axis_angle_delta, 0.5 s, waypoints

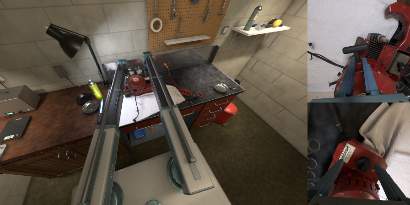R 925 -263 153, 2 0 -100, -97 -26 -1, 80. L 856 -40 154, 1 0 -100, 96 29 1, 17. Camera 38 -27 851, 60 -20 -77, -32 -95 0

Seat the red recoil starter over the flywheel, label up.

right position: -0.1 0.0 0.0; rotation: -0.72 -0.70 -0.04 0.1
left position: -1.6 2.4 0.1; rotation: 0.65 0.40 -0.65 1.3; gripper: 0.0
